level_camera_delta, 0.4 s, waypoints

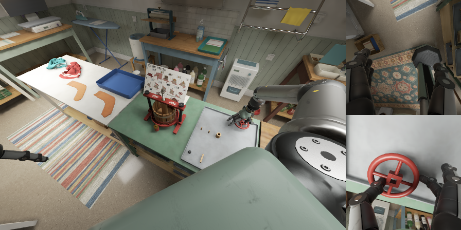R 510 743 493, 0 100 1, -100 0 0, 68, tips 0 -45 145, 23 82 143, 0 40 147, -23 80 144. L -499 380 72, -16 98 -14, 77 21 60, 126, tips 0 76 145, 23 -74 147, 0 -74 147, -23 -74 147. Base. Head -24 52. Camera 1597, 0 80 60, 100 0 0

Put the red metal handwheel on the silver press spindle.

R474479504500499500485t500517498i500497502m500475495r500499500 L500500500500500500500 B500500500
